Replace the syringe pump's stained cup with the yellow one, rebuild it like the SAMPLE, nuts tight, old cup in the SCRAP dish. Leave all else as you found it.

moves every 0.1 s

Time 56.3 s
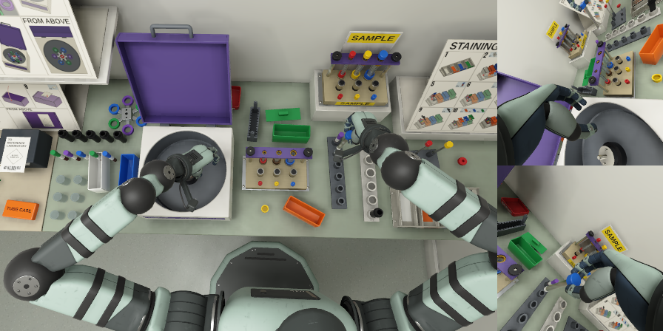C576 R570691317499600500502500600017t512522604i521552606m506552605r492536548e615632244 L474703299501600500435500424036t512485604i520437606m505436606r492466555e408649235

R556513502 L517490508500507501500
R555513502 L526494513500511501500
R555516502 L531499515500515500500
R554518503 L531502516500516499500
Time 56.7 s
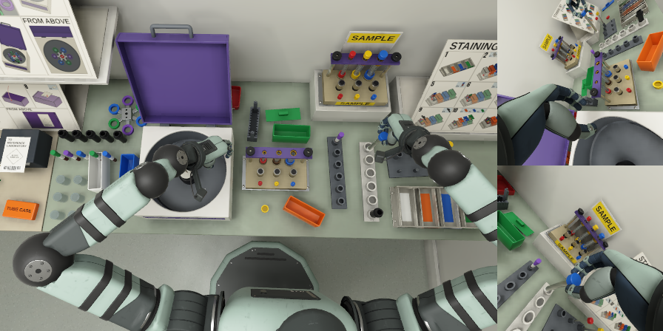C576 R594698319499600499502501600017t512522604i521552606m506552605r492536548e629641237 L484701305500600499424500435036t512485604i520437606m505436606r492466555e415644243

R552519503 L529506515501516499500
R551521502 L528508514501516500500
R548523501e517525492 L527510514500515500500
R542526501 L527513514500514499500
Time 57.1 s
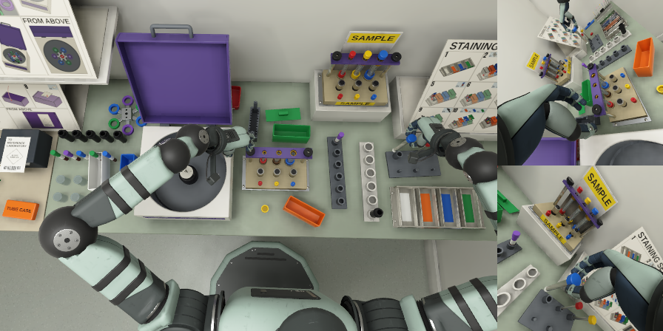C576 R617707321499600499502501600017t512522604i521552606m506552605r492536548e638652232 L497704312500600499411500455036t512485604i520437606m505436606r492466555e425642254

R530525501 L522515511500511499500
R514521500 L512514507501507500500
R502513499 L504510502501504500500
R498504498
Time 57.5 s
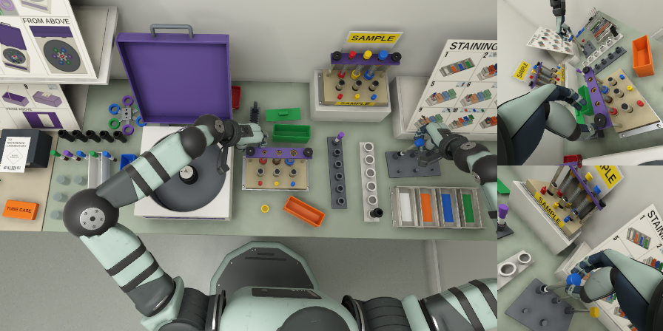C576 R625717321499600499502501600017t512522604i521552606m506552605r492536548e641657231 L504710316500600500406500466036t512485604i520437606m505436606r492466555e432644261

hold
L499499499
hold
hold
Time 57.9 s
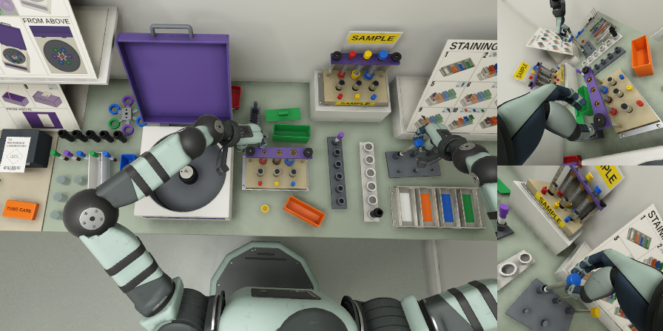C576 R625717321499600499502501600017t512522604i521552606m506552605r492536548e641657231 L504710316500600500406500466036t512485604i520437606m505436606r492466555e432644261

hold
R497498499500499500500
hold
R498499499
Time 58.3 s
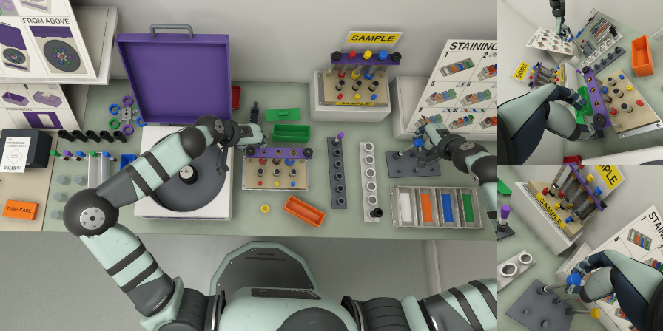C576 R625717321499600499501501600017t512522604i521552606m506552605r492536548e641657231 L504710316500600500406500466036t512485604i520437606m505436606r492466555e432644261

hold
Rt502508498
hold
R499499498
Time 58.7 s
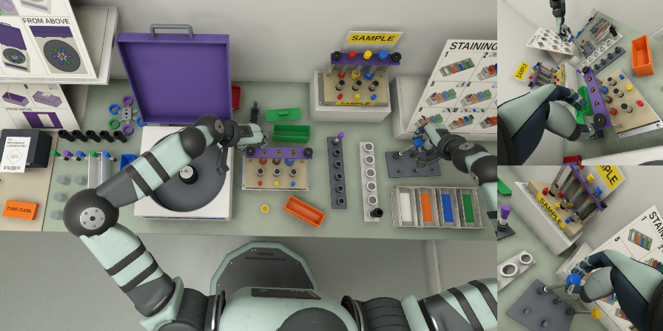C576 R625717321499600499501501600017t513522604i521552606m506552605r492536548e641657231 L504710316500600500406500466036t512485604i520437606m505436606r492466555e432644261

R498500498
R498501499
R499502499
R499502499
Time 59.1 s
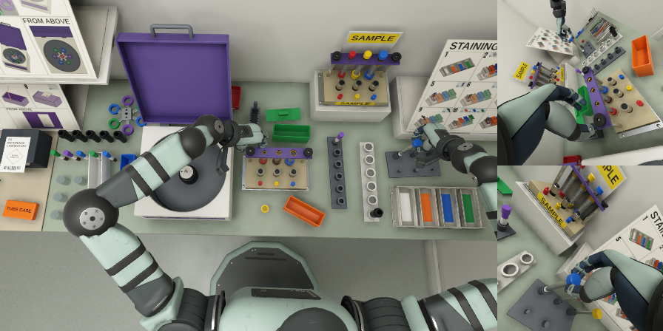C576 R624718321499600499501501600017t514522604i521552606m506552605r492536548e641658231 L504710316500600500406500466036t512485604i520437606m505436606r492466555e432644261

R499502499
R499501499
R499500499
R499500499
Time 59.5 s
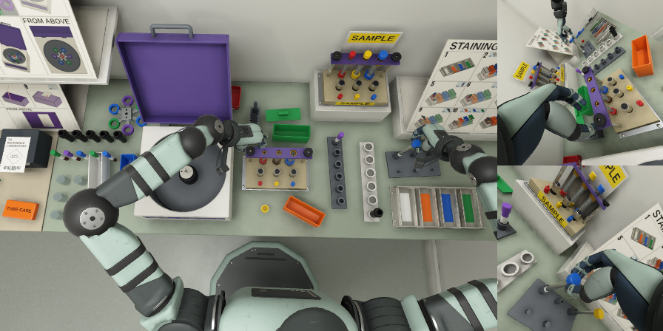C576 R624719321499600499501501600017t514522604i521552606m506552605r492536548e641658231 L504710316500600500406500466036t512485604i520437606m505436606r492466555e432644261

hold
hold
hold
R499502497501500500500
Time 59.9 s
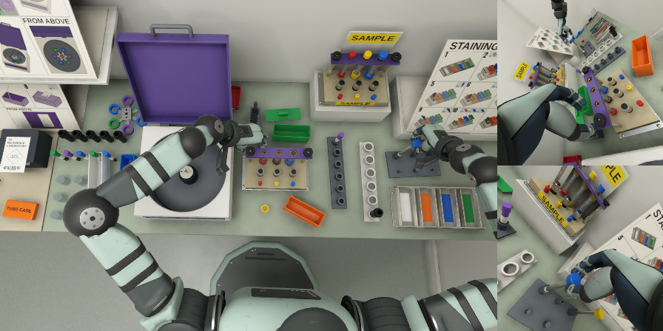C576 R624720321499600499501501600017t514522604i521552606m506552605r492536548e641658231 L504710316500600500406500466036t512485604i520437606m505436606r492466555e432644261

R499506496502500500500
R500510497502500500500t500508498i499495498m500497499
R500512498
R499510499
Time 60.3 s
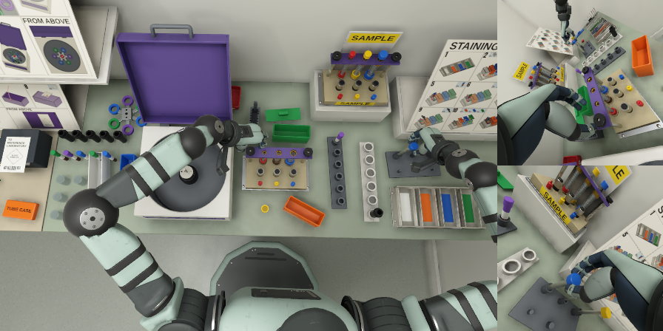C576 R624724320498600501501499600017t513522604i521552605m506552605r492536548e642661230 L504710316500600500406500466036t512485604i520437606m505436606r492466555e432644261

R499507499
R499503499
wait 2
Rt500506499i499497499m500498499
Rt500502500i500499500m500499500
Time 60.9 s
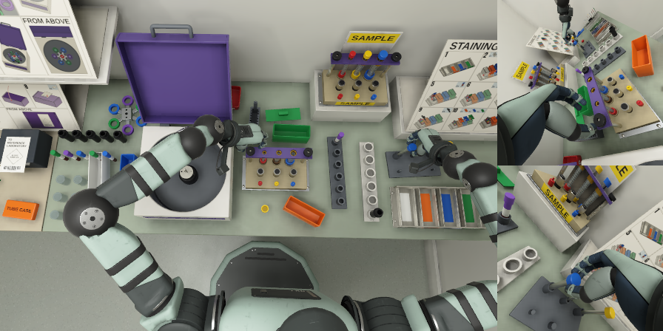C576 R624726320499600501501499600017t513522604i521552605m506552605r492536548e642662230 L504710316500600500406500466036t512485604i520437606m505436606r492466555e432644261

Rt500499500i500501500m500501500
hold
Rt500499500i500501500m500501500
Ri500501500m500501500
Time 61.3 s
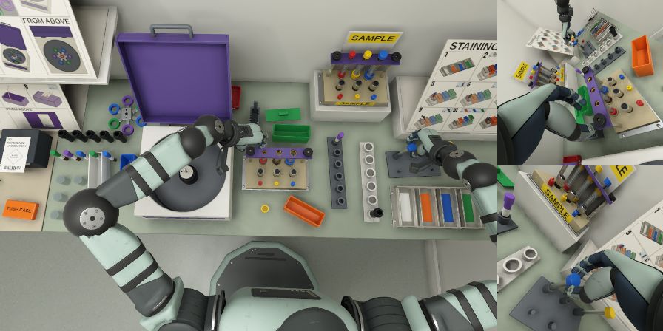C576 R624726321498600501501499600021t513520605i521554605m506554605r492536548e642662230 L504710316500600500406500466036t512485604i520437606m505436606r492466555e432644261

Rt500497500i500503500m500503500
Rt500494500i500508500m500508500r500499502
Rt500494500i500509500m500509500r500499504
Rt500497500i499506500r500499504
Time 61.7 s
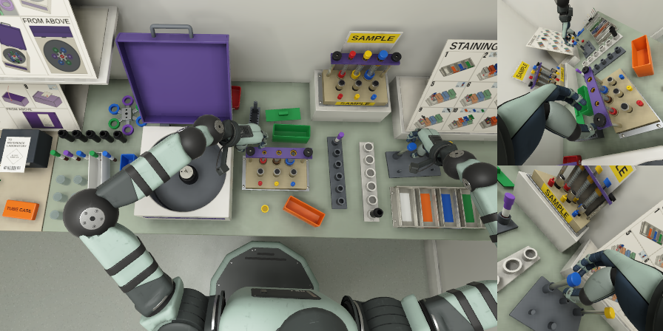C576 R624726321498600501501499600034t513515605i521562606m506562605r492535551e642661230 L504710316500600500406500466036t512485604i520437606m505436606r492466555e432644261

Rr500499504
Rr500499503
R499498499r500499503
R499491499
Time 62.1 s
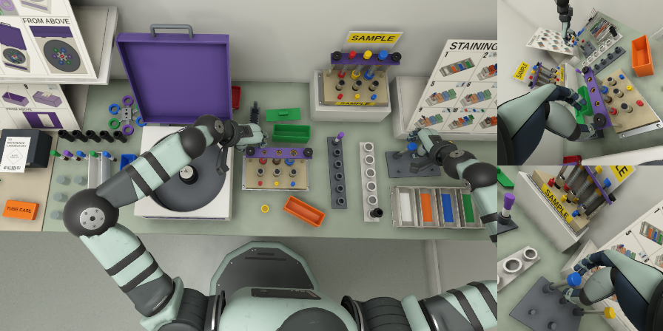C576 R624726320498600501501499600036t513515605i520563606m506563605r492534555e642661230 L504710316500600500406500466036t512485604i520437606m505436606r492466555e432644261

R498483499
R492481498
R483484497
R470486497500499500500
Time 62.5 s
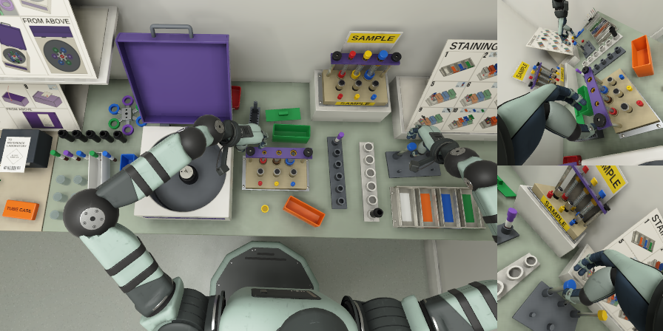C576 R620718320498600501501499600036t513515605i520563606m506563605r492534556e641658230 L504710316500600500406500466036t512485604i520437606m505436606r492466555e432644261

R459487497500498500500
R452489497500497500500
R449491496499497500500e485485518
R448492495499497500500
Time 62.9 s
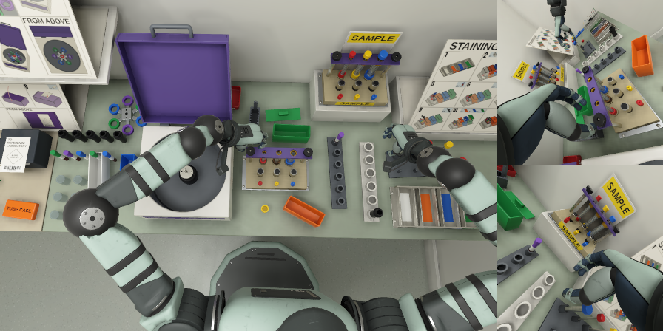C576 R599714319499600501497499600036t513515605i520563606m506563605r492534556e636652236 L504711316500600500406500466036t512485604i520437606m505436606r492466555e432644261

R448493495500497500500
R448495495500497500500
R448496495499496500500 L499500499500502500500
R448497496499496500500 L499502499500516500500
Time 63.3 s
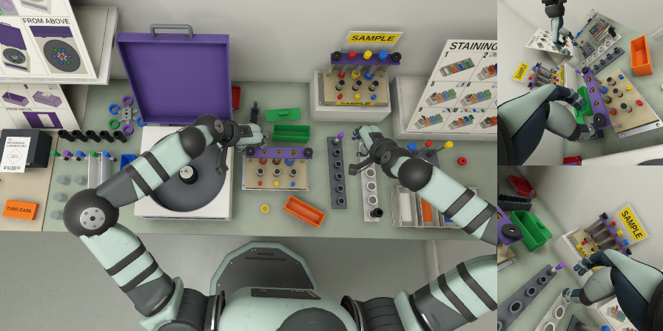C576 R577712317499600500492500600036t513515605i520563606m506563605r492534556e626644244 L504711316500600500405500470036t512485604i520437606m505436606r492466555e432644261

R449498496500497501500 L499505500500531500500
R449499496500497501500e468490523 L499506500500538499500
R450501496500497500500e466492523 L499506500500540499500
R456504496500498500500e466495521 L500506499500540500500
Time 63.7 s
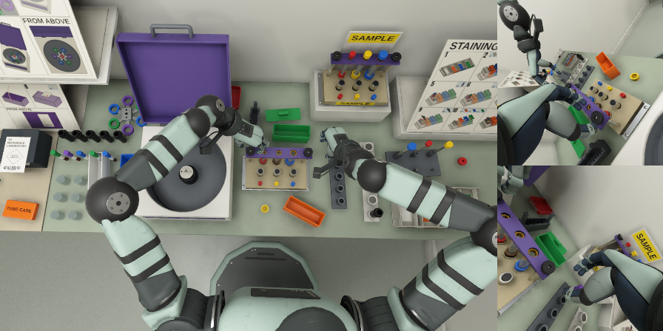C576 R555713315499600500488500599036t513515605i520563606m506563605r492534556e611638254 L503714316500600500404501526036t512485604i520437606m505436606r492466555e440645267

R464505496500498500500 L500505499500538500500
R478508497 L500506498500532500500
R489509498 L500508498500524500500
R497506498 L500505499500513500500
